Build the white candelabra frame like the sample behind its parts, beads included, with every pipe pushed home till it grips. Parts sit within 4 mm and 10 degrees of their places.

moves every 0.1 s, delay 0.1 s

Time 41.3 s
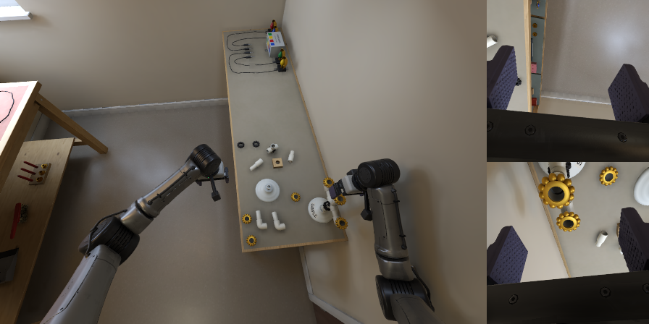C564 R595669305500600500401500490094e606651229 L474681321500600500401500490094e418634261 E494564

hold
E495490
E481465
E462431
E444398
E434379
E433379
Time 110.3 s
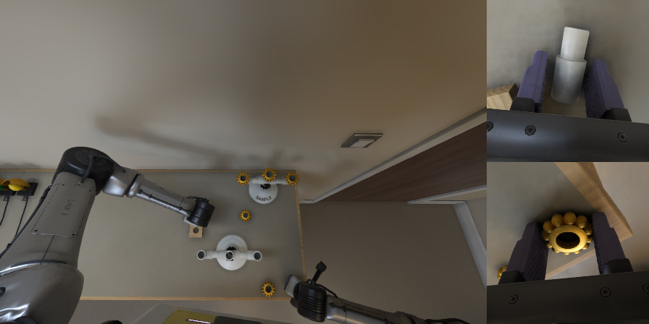C569 R551705213500600500585500448047e625631195 L451703280460590517539500592035e406613291 E507569

hold
R500500500500500500496
R500497501 L500496500
R500489502 L501487500
R502480507500498500500 L504475498497501496500
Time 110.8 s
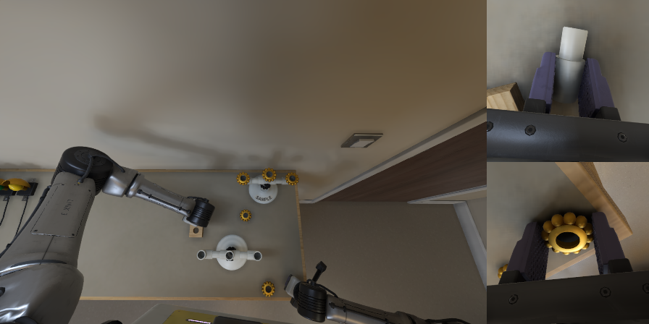C569 R551704213500600500585500448046e625631195 L451702280460590517539500592026e405613291 E507569

R506473519500492500500 L511462491489505488500e479472505
R509468532501485500500 L516454484482509480500e469464502
R511465544501477500500 L521454481477511475500e466464497
R509462550500472500500 L524458477474512472500e466467493
R505461553500470500500 L526460475473512471500
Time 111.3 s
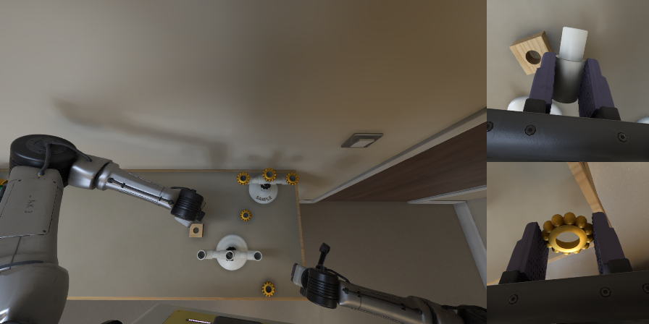C569 R554689227500600500596500471046e631626204 L458682273489599495552510585026e394599292 E507569

R498461551500470500500 L526460474474512471500
R488460546500470500500 L528461473474512470500
R476460539500474500500 L528463472474512470500
R462462526500482500500 L528465472474512471500
R450467510500491500500 L528468470475512472500
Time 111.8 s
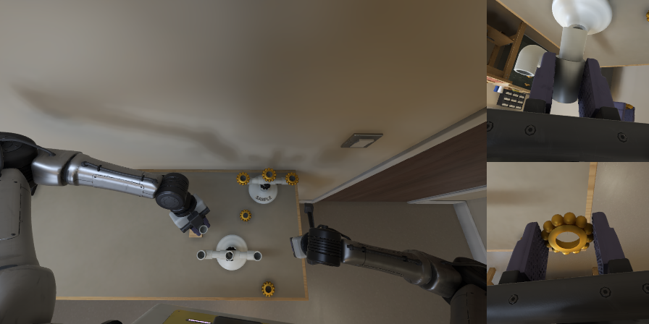C569 R549668251500600500598500520046e629622227 L472662260530581450575512565026e384590288 E507569

R443475493e445527548 L528471470476511473500
R442484482e442518552 L525476474480509477500
R445492476e441509551 L519484481487506485500
R454498476e447503543 L511492489493503493500
R469503481499500501500e464499529
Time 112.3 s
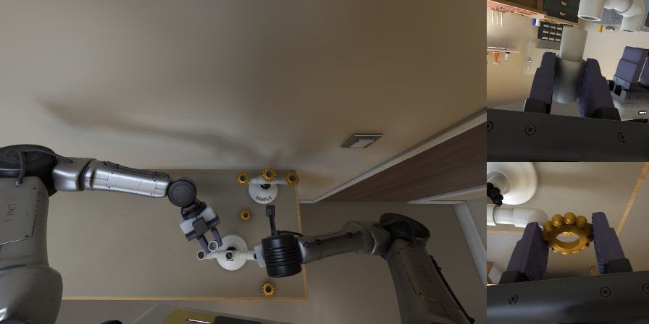C569 R521659245500600501597500525046e602632253 L484650247544545423587500549026e386600286 E507569

R484505488e481497517 L502500499
R495504495e493498507 L501500500
Re499499502
R500501500
hold
hold
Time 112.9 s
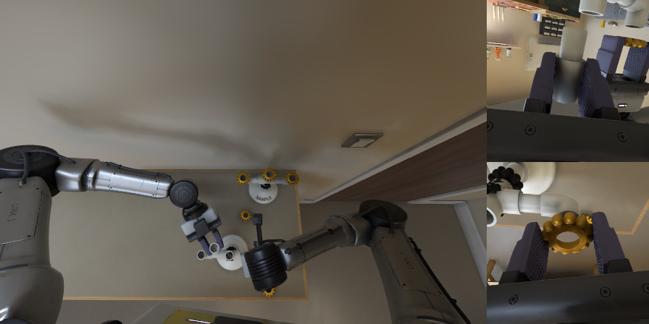C569 R514660240499600500597501525046e591631262 L484649246544544422587500549026e387601286 E507569

R500502500e500496503
R500505500500500499500e499494506
R500506501e499493507
R500507500e500495506
R501506500
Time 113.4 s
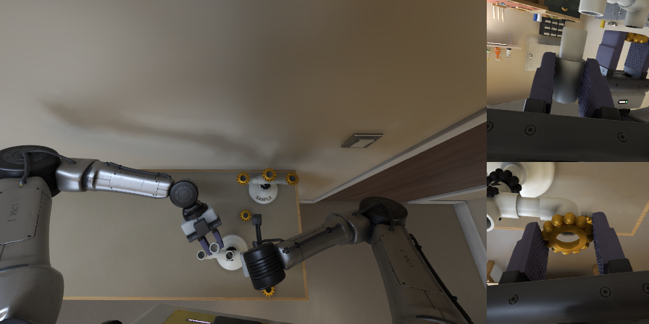C569 R514662240500600500597500525046e591630264 L484650246544544422587500549026e387601286 E507569

R501507500
R500507500
R500507500
R500505500
R500504500
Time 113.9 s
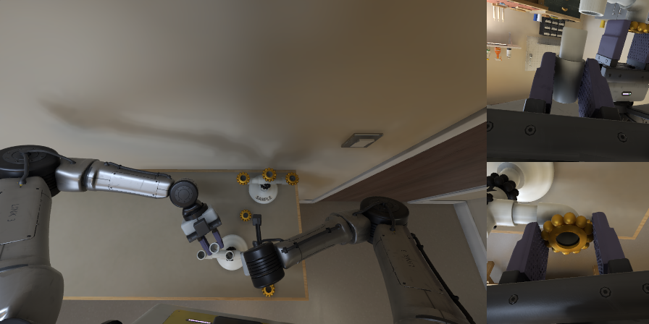C569 R514665241500600500597500525046e592629264 L484649246544544422587500549026e387601286 E507569

hold
hold
R500500500500500500520
hold
hold
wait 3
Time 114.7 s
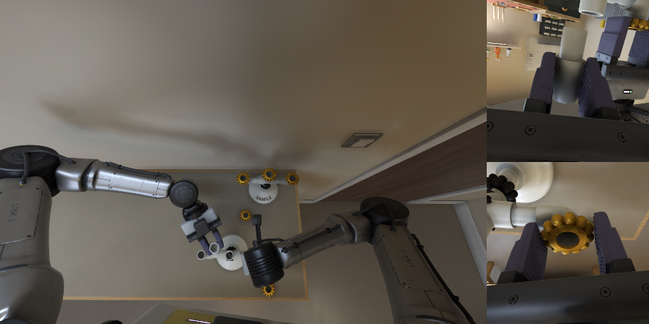C569 R514666241500600500597500525054e592629264 L484650246544544422587500549026e387601286 E507569

hold
hold
hold
R500493500 L504501497
R501485500e496491510 L509502493
R507478505500502500500e502479518 L516503488
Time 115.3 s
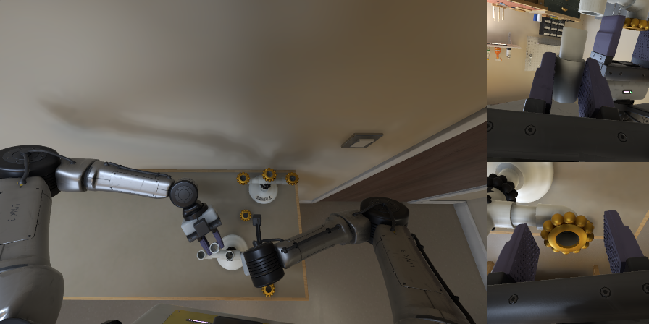C569 R514665240500600500597500525066e592629264 L485650246544544422587500549026e388601287 E507569

R516475512500504500500e514474515 L521503485500500499500
R531482520500510500500 L519503486
R544495525500517500500 L512504490
R551511522500521500500 L505503496
R550524513500523500500 L502501499
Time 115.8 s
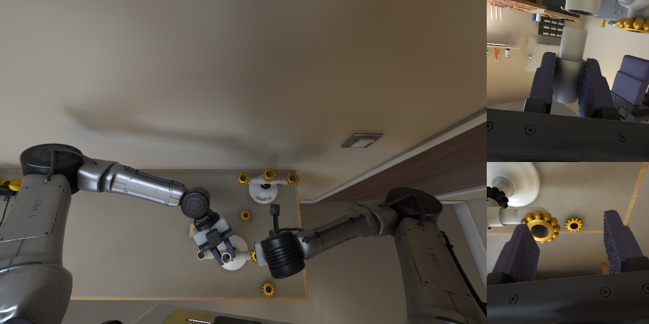C569 R526656248500600500599500511066e605618266 L493651240544544422587500549026e396606290 E507569

R540536496500523500500
R529544481501523500500e528514447
R513547466501523500500e511527450
R501546456500523499500e499532456
R491540453500522500500
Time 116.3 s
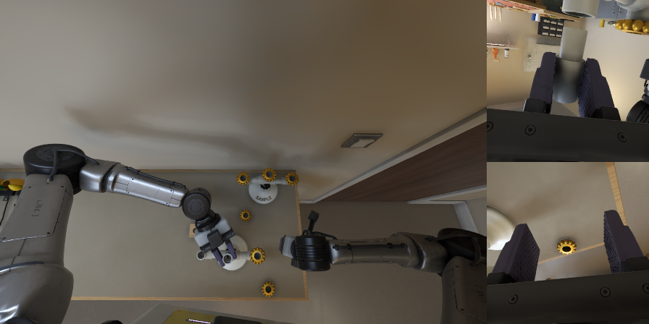C569 R544675244500600500595500470066e625620241 L493652240544544422587500549026e396606290 E507569

R486534454500519500500
R486526460500514500500
R488517471500508500500
R493509485
R498503494500501500500
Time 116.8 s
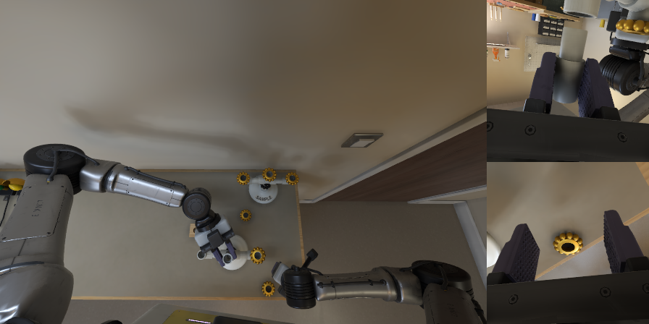C569 R538691223500600500583500444066e619634225 L493652239544544422587500549026e396606290 E507569

hold
hold
L500501501499500500500
L499503502
L499504502
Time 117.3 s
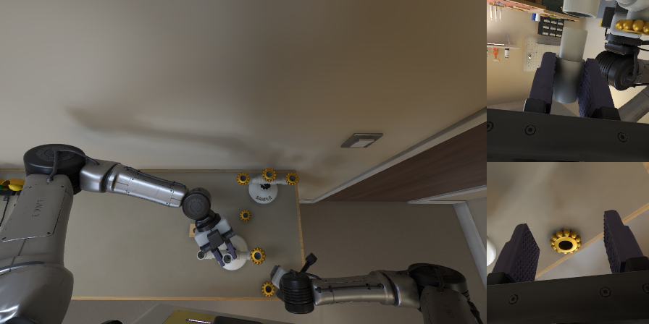C569 R538692221500600500582500443066e619634224 L493652240544543422587500549026e396606290 E507569

L500505501
L500505500
L500505500
L500506500
L500507500
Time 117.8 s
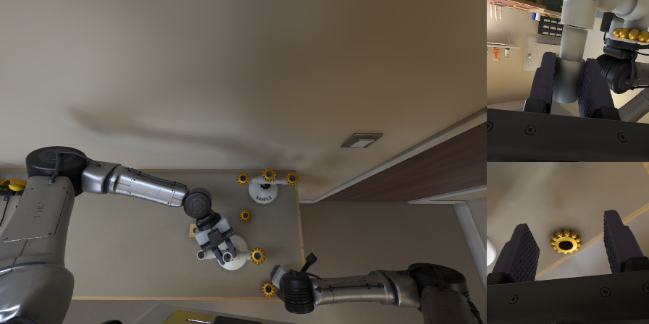C569 R538692221500600500582500443066e619634224 L493654240544543421587500549026e396608289 E507569

L500510500
L500512500
L500513499
L499512498501500501500
L498513498502500502500e503501502
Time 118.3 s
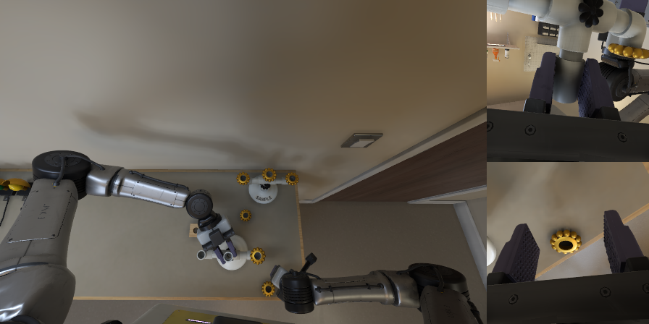C569 R538692221500600500582500443066e619634224 L493659240544542421587500549026e397611288 E507569

L498515498
R500500499 L498515497
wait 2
L499514497
L499511498
L500506499501500501500
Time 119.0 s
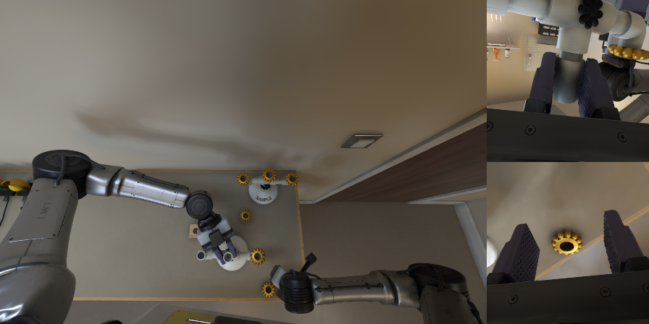C569 R538692221500600500582500443066e619635224 L493659240544542421587500549026e397610288 E507569

L500502499
L500499500
L500499500500500500500
hold
hold
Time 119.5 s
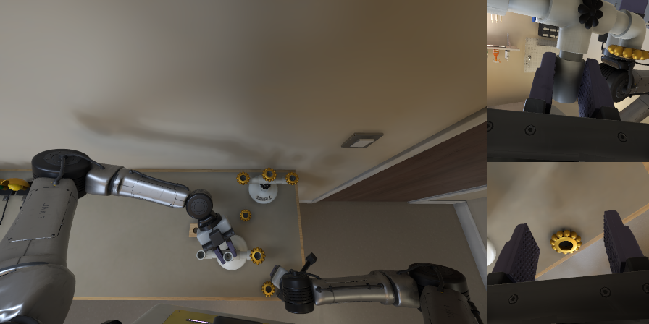C569 R538691221500600500582500443066e619634224 L493658240544543421587500549026e397610288 E507569

L500499500499500500517
hold
hold
hold
hold
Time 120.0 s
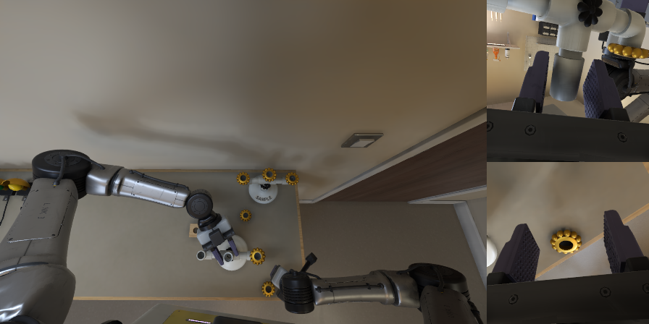C569 R538691221500600500582500443066e619634224 L493658240544543421587500549042e397610288 E507569

hold
R498500499 L499500501
R488502492 L496497506
R478503484 L492493513
R476504483 L485489519
R482504487 L478487520e479481495
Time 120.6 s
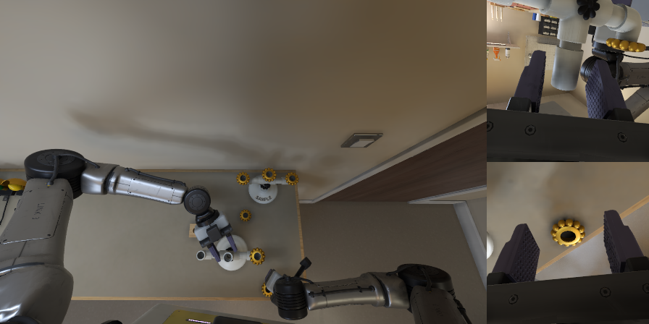C569 R532692217500600500582500443066e615638224 L491656244544542421587500549043e395608288 E507569

R492503494 L464488515e466477486
L449490507e455475475
L439492499e449474465
L436493495500500500500e450472459
L436493494
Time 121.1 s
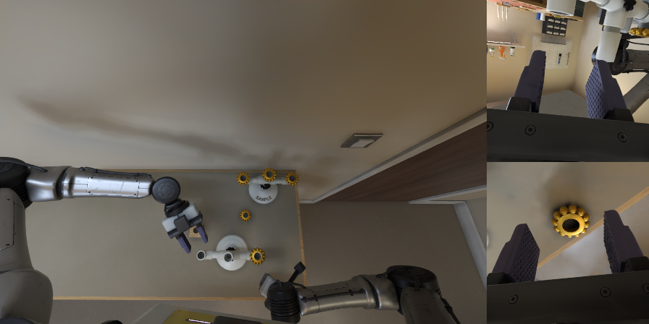C569 R529693215500600500582500443066e610642222 L467651248545543421587500549043e376597278 E507569

L439493494
L448494496
L460496497
L477498499
hold
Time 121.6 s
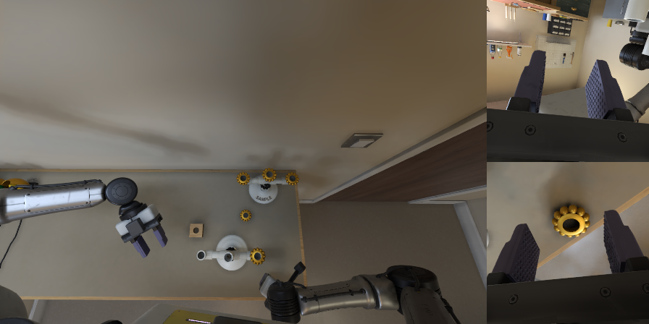C569 R529693215500600500582500443066e610642223 L441648246545543421587500550043e358584257 E507569

hold
hold
R497504496
R495508493
R493511491
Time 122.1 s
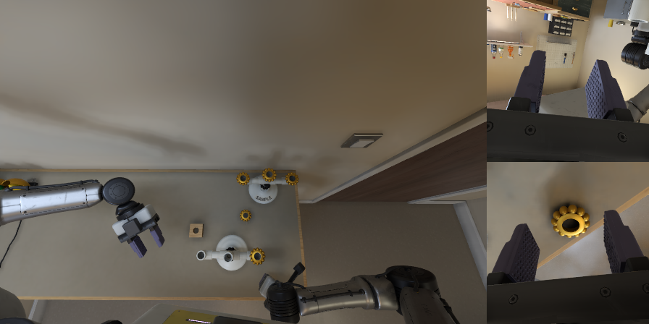C569 R528694214500600500582500443066e610642222 L440648246544543421587500549043e357584255 E507569

R494513491
R496515493
R497516495
R498514498
R499512499
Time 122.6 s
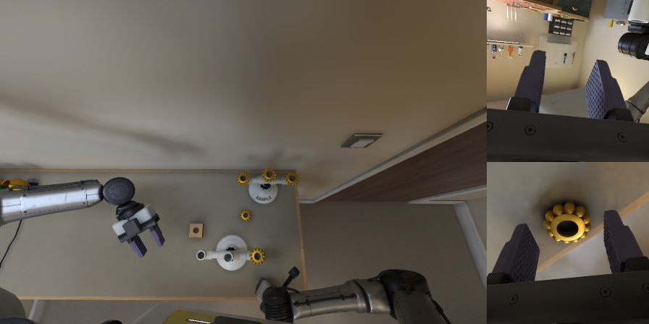C569 R526701210500600500582500443066e607645220 L440648246544543421587500549043e357584255 E507569

R500510500
R500507500
R500504500
hold
hold
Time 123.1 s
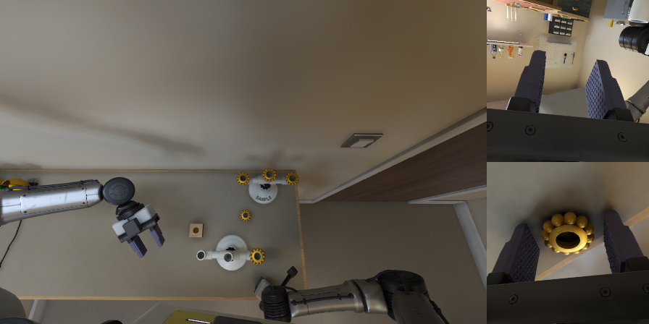C569 R526705210500600500582500443066e606645219 L440648246544543421587500549043e357584255 E507569

hold
R500500500500500500477
hold
hold
hold
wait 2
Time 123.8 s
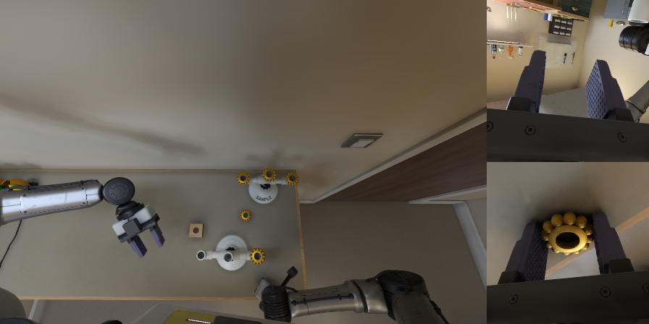C569 R526705210500600500582500443047e606645219 L440648246544543421587500549043e357584255 E507569

R501496501
R503489502500500500496
R508486506
R515487510 L500500500
R524486519
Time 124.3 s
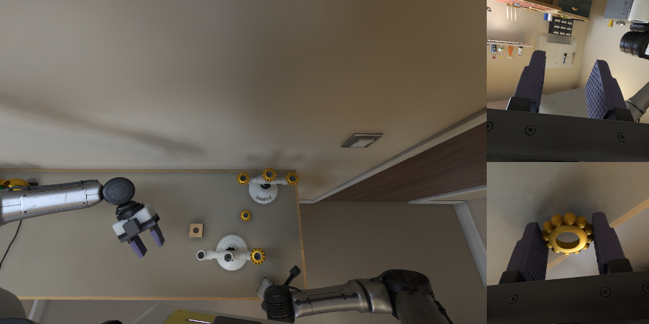C569 R528701212500600500582500443047e608644220 L440648246544543421587500549043e357584255 E507569

R533481528
R535476539
R532472546
R518470551e519471527
R502469553e504481534
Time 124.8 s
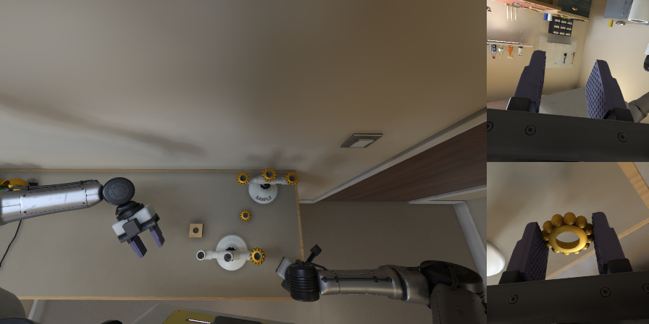C569 R543690230500600500582500443046e623630226 L440648246545543421587500549043e357584255 E507569

R485469551e488493539
R470469545500499500500e474503543
R458472538501496500500
R449474531501491500500
R444476524500487500500
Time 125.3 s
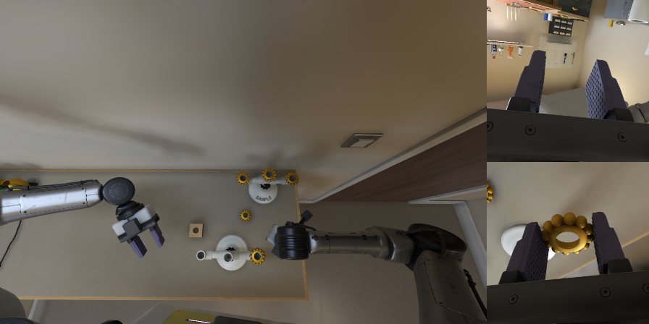C569 R531674253500600501584500446046e615627246 L440648246544543421587500549043e357584255 E507569

R442478518500485500500
R440480512500485500500
R438481506500484501500e435495538
R437483499500484501500e434487537
R438485492500484501500e432477536
